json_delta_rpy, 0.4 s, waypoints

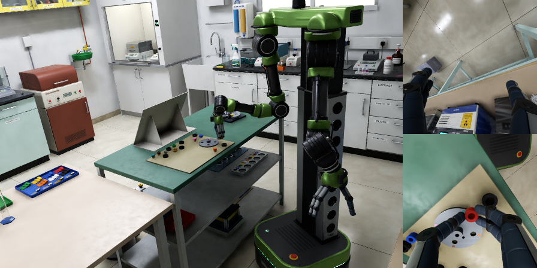R 329 -363 58, 0 1 -100, 10 100 1, 15, tips 0 -16 145, 12 16 146, -12 16 146. L 372 635 126, 25 28 -93, -95 23 -19, 126, tips 0 75 145, 12 -74 147, -12 -74 147. Base. Camera 1110 1389 848, -33 -87 -37, -92 39 -9

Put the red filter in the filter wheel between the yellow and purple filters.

{"right": {"position": {"x": -84.5, "y": -140.7, "z": 5.1}, "rotation": {"roll": -0.5, "pitch": 0.4, "yaw": -10.6}, "grip": 0.00, "thumb": {"thumb_x": 0.0, "thumb_y": 9.0, "thumb_z": -3.3}, "index": {"index_x": 0.0, "index_y": -7.2, "index_z": -3.1}, "middle": {"middle_x": 0.0, "middle_y": -6.1, "middle_z": -2.5}}, "left": {"position": {"x": 0.2, "y": -0.1, "z": -0.1}}}
